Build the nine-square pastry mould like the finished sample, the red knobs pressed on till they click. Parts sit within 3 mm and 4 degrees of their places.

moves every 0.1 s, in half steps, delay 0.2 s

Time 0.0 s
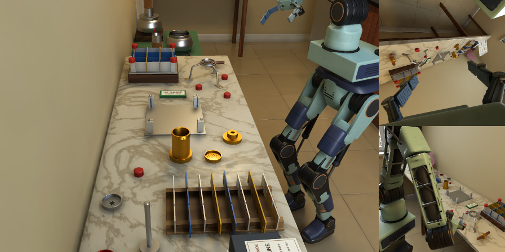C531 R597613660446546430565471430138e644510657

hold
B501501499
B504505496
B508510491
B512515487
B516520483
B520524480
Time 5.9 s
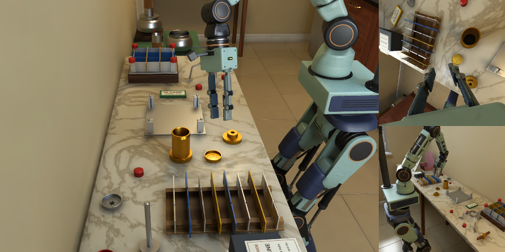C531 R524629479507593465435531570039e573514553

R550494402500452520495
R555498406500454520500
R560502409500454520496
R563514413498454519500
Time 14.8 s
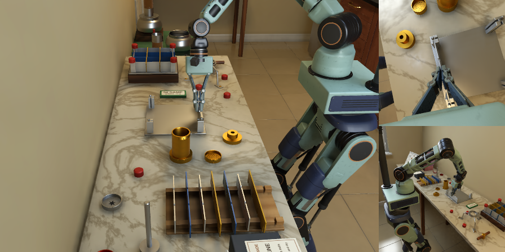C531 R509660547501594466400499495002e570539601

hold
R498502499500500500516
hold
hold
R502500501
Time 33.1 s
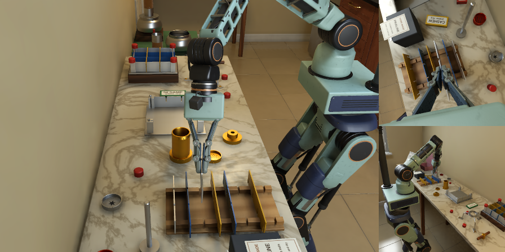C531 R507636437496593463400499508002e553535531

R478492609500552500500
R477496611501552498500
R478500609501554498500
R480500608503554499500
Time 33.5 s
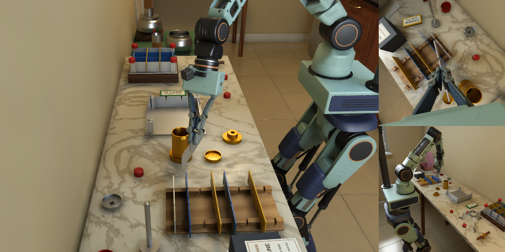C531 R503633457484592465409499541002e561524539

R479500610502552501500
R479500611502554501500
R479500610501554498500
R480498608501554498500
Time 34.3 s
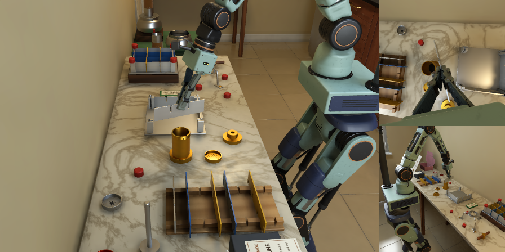C531 R493633508464593488470500595002e579510543

R488552563502532501500
R494552531502516501500
R498540508
R499522502
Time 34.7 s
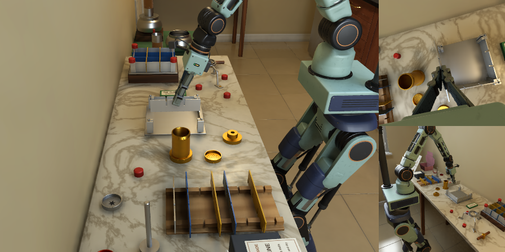C531 R490643522462593497494500600002e574513540

R502508501
hold
hold
hold
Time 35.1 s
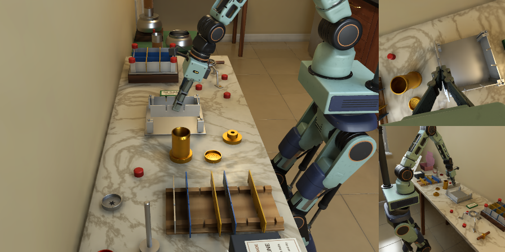C531 R490646522462593498494500600002e573514539

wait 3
R499508497
R497516496
R499520497
R501520498
R502526501
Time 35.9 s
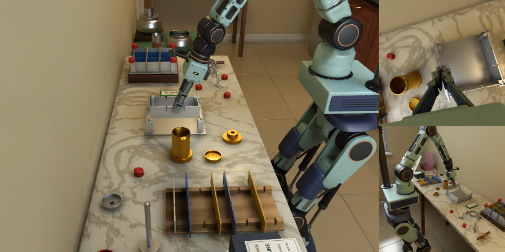C531 R490648522462593498494500600002e571516538

R499532502
R498540499501500498500
R498542499
R498534499
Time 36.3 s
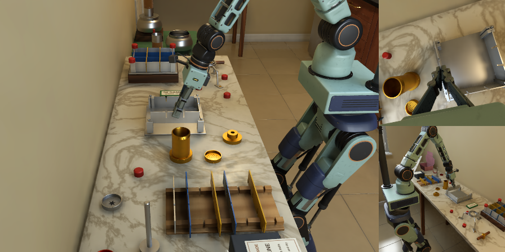C531 R490653522462593497494500600002e568518536

R500522500
R498510499
hold
hold
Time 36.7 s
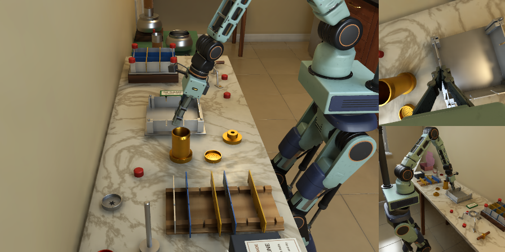C531 R490660521463593498494500600002e564522533

R499504502500500500516
hold
hold
hold
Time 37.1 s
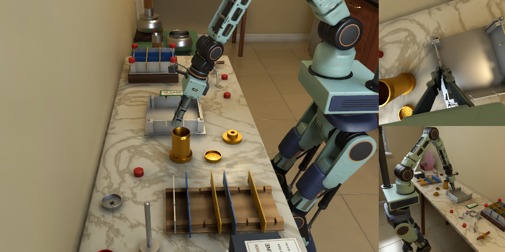C531 R490661522463593498494500600016e564522533

hold
hold
hold
hold
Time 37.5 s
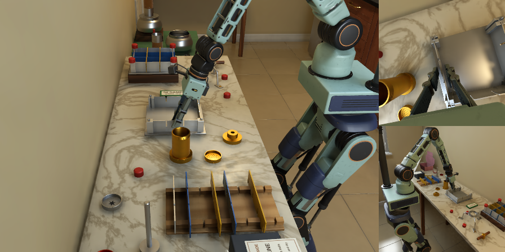C531 R490661522463593498494500600022e564522533

hold
R500476500
R499450497
R501424489500496500500
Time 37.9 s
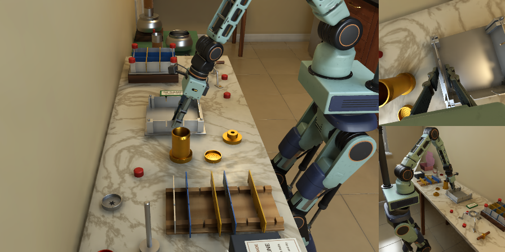C531 R490659522463593498494500600022e565521534

R500414476500488500500
R500424447500474500500
R500446420500462500500
R498470402500454500500e492504523
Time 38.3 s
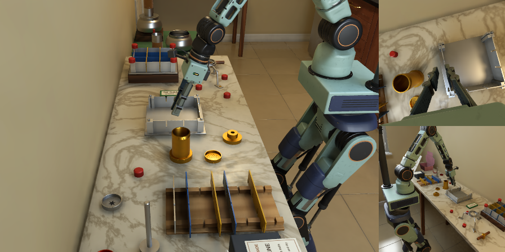C531 R490644518463593496487500599022e572515538

R497484393500450500500
R498496391498448499500
R500500392498448499500
R501502394497448501500
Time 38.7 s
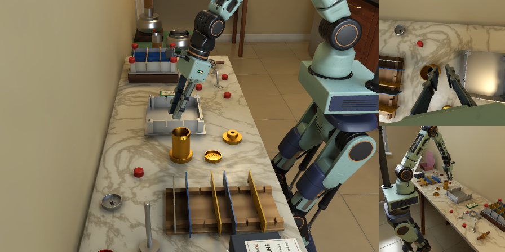C531 R490638493467593482450499587022e570516543

R501500394497448501500
R499500394497448501500
R498500391497448501500
R500502392500448500500
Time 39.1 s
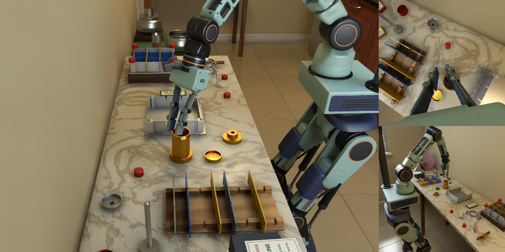C531 R490638470476592470421499561022e560525542

R502500393500448500500
R502500393497448501500
R501504394497448501500
R500518401497452501500
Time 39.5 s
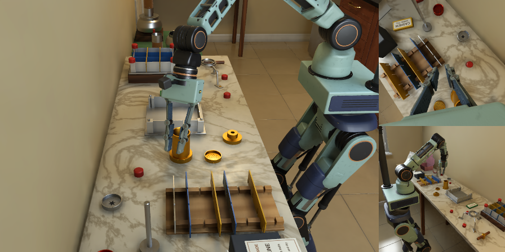C531 R490638447490592463403499526022e550539535

R500536410497458501500
R499548440497472501500
R498548472497488501500
R497534492
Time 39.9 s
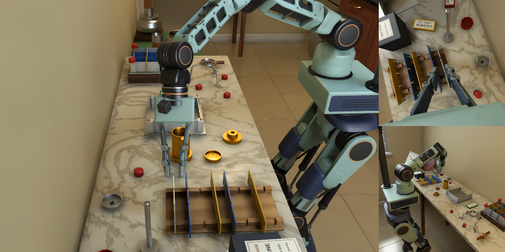C531 R491645429501592462400500496022e544557522

R498520499499500502500
hold
hold
hold
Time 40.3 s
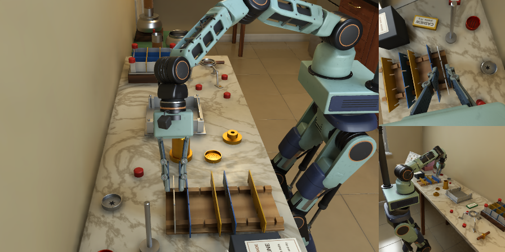C531 R491650428502592461400499494022e543561521

hold
hold
R498518499
R498538499
R498546499
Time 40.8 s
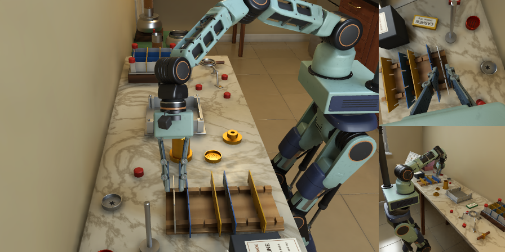C531 R491650428501592461400499495022e543560521

R500538500
R500524500
R500514500
hold
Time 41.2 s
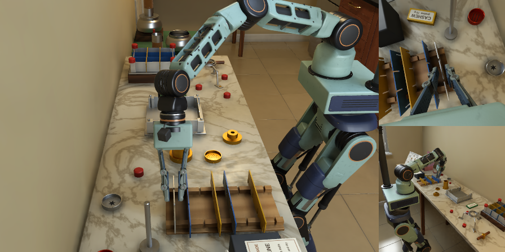C531 R490659428501592461400499495022e542565520

hold
R500500500500500500478
hold
hold
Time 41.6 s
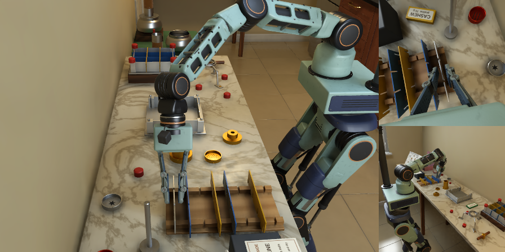C531 R490660428501592461400499495022e542566520

hold
hold
hold
hold
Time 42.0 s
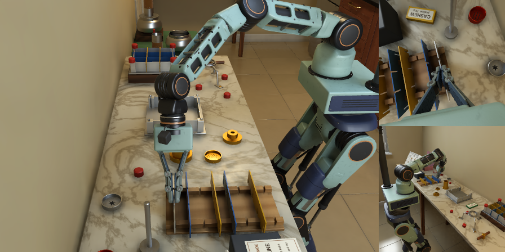C531 R490660428501592461400499495002e542566520

hold
R499476502
R501450503e501478512
R499424506
R497416516
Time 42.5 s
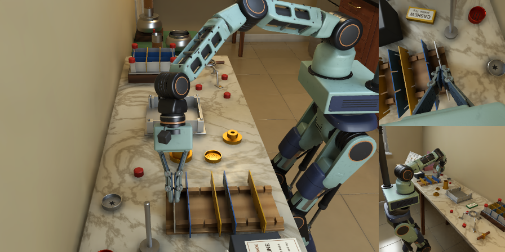C531 R490657428501592461400499495002e542563521

R491428547
R484458581
R478484598
R477496602
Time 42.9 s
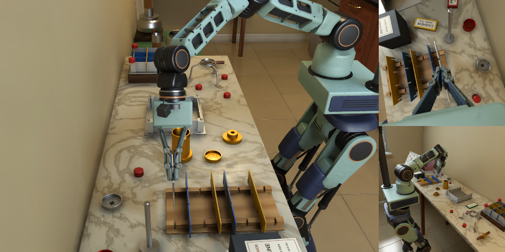C531 R489642433501592461400499495002e543556526

R479500601
R478500604
R478500604503498499500
R478500603
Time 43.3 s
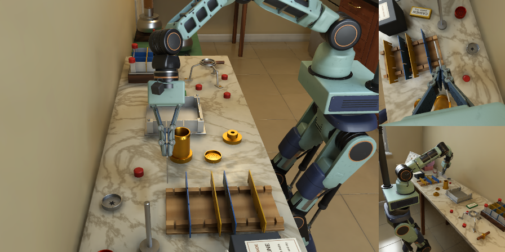C531 R484640457501592461400499495002e543549546

R478500603
R477500602e505504564
R477500602
R478502603
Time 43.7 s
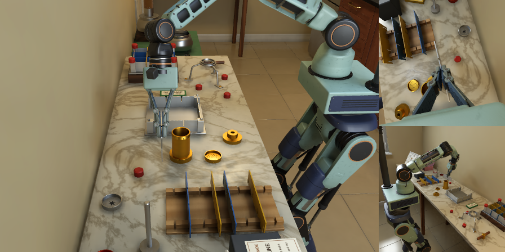C531 R479640477501592461400499494002e544548556

R478500603
R478500603
R477498602
R477500600
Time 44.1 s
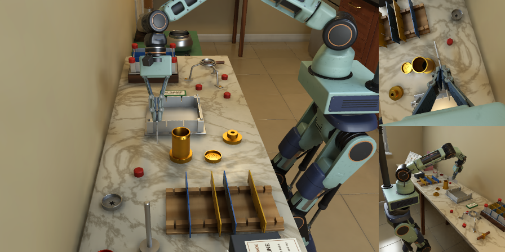C531 R474640502501592461400499494002e546549572

R477500602
R478500603
R477502600
R480506594e500530533
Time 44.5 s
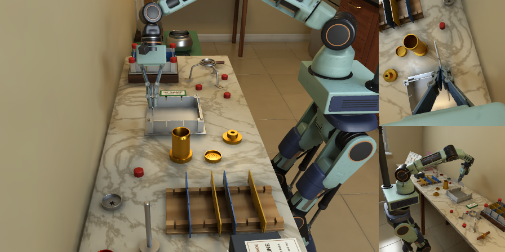C531 R469640521501592462400499494002e547552579

R485516570
R489524548
R495522524
R498514508
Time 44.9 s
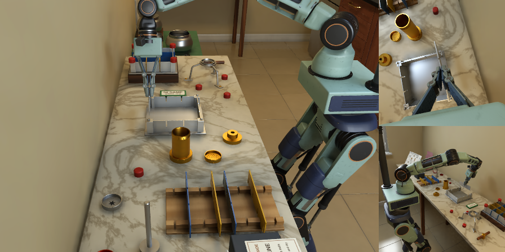C531 R465643542501592461400499494002e548558586

R499506502
hold
hold
hold
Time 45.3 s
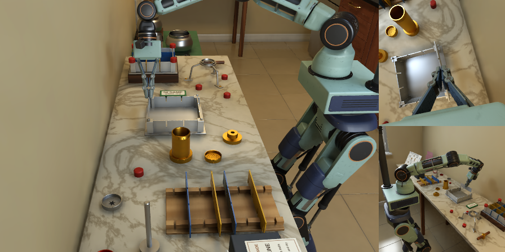C531 R464645544501592462400499494002e547560586

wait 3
R501506503
R504514506498502499500
R502518505
R501520503
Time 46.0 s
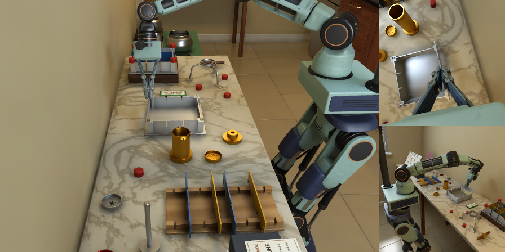C531 R464647544501592462400499495002e547560587

R500526500
R501532498
R500538500
R498542499
